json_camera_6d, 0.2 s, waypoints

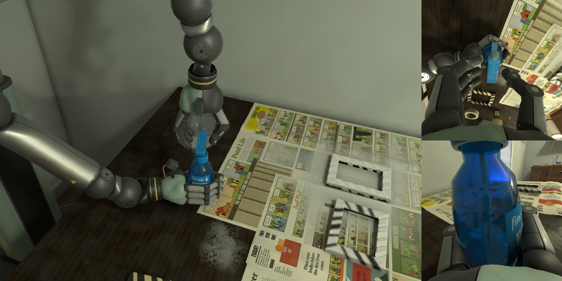R 18 106 919, 98 -11 16, 19 62 -76, 8, tips 0 -17 142, 23 9 143, 0 8 143, -23 8 143. L -23 -7 824, -4 77 63, 100 9 -5, 37, tips 0 28 145, 23 -26 147, 0 -26 147, -23 -27 147. Camera 1464, 2 -78 -63
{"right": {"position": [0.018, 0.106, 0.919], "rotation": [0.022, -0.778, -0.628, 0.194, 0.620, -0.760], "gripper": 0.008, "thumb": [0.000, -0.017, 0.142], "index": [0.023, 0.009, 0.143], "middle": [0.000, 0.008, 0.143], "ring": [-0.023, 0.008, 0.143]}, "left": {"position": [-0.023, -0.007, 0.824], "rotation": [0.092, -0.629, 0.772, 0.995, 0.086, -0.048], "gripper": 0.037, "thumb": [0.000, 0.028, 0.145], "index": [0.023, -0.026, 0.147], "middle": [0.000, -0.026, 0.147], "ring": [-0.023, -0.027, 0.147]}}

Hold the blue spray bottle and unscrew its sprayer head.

{"right": {"position": [0.018, 0.106, 0.920], "rotation": [0.022, -0.777, -0.629, 0.194, 0.620, -0.760], "gripper": 0.000, "thumb": [0.000, -0.003, 0.137], "index": [0.023, 0.003, 0.141], "middle": [0.000, 0.004, 0.142], "ring": [-0.023, 0.003, 0.142]}, "left": {"position": [-0.022, -0.004, 0.828], "rotation": [0.090, -0.629, 0.772, 0.995, 0.083, -0.048], "gripper": 0.036, "thumb": [0.000, 0.028, 0.145], "index": [0.023, -0.026, 0.146], "middle": [0.000, -0.026, 0.147], "ring": [-0.023, -0.026, 0.146]}}
